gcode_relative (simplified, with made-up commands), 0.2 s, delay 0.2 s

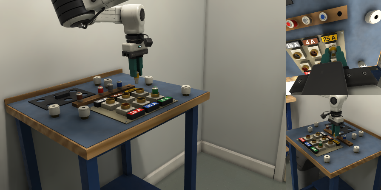R 583 -229 94, 0 -1 -100, -53 -85 1, 20. Base. Camera 334 826 373, 20 -93 -32, -98 -20 -3

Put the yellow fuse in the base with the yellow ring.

G91 G1 X-0.5 Y1.6 Z-0.4 A0.0 B0.0 C0.0 S14.0
